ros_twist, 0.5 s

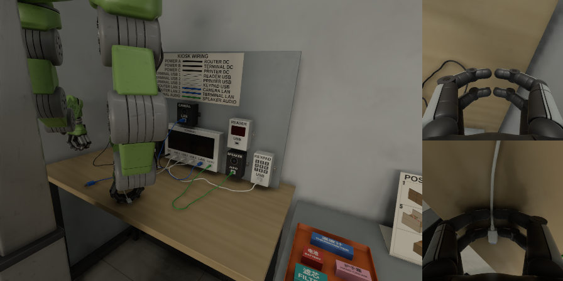R 252 56 847, -2 -4 -100, 90 -44 0, 3, tips 18 -10 130, 18 9 130, -18 15 130, -18 -16 131. L 359 560 922, 4 1 -100, -17 99 0, 3, tips 19 10 131, 18 -10 130, -18 -10 130, -18 9 131. Base. Camera -247 -581 1336, 85 46 -28, 49 -87 6

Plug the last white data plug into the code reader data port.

right_twist: {linear: {x: 0.000, y: 0.000, z: 0.000}, angular: {x: 0.00, y: 0.00, z: 0.00}}
right_gripper: {position: 0.000}
right_thumb: {thumb_x: 0.000, thumb_y: 0.006, thumb_z: 0.000}
right_index: {index_x: 0.000, index_y: -0.005, index_z: 0.000}
right_middle: {middle_x: 0.000, middle_y: 0.000, middle_z: 0.000}
right_ring: {ring_x: 0.000, ring_y: 0.000, ring_z: 0.000}
left_twist: {linear: {x: 0.000, y: 0.000, z: 0.000}, angular: {x: 0.00, y: 0.00, z: 0.00}}
left_gripper: {position: 0.003}
left_thumb: {thumb_x: 0.000, thumb_y: 0.000, thumb_z: 0.000}
left_index: {index_x: 0.000, index_y: 0.000, index_z: 0.000}
left_middle: {middle_x: 0.000, middle_y: 0.000, middle_z: 0.000}
left_ring: {ring_x: 0.000, ring_y: 0.000, ring_z: 0.000}
cmd_vel: {linear: {x: 0.000, y: 0.000}, angular: {z: 0.000}}
